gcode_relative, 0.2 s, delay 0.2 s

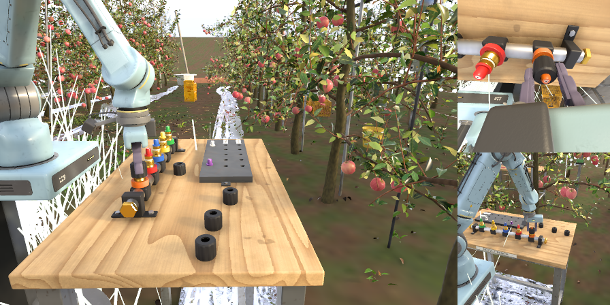R 445 -192 942, 0 0 -100, 30 -95 0, 32. Camera 638 -800 1155, 1 95 -30, 100 -1 0

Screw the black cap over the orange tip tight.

G91 G1 X6.4 Y-2.4 Z0.9 A0.0 B0.0 C-24.5 S22.4
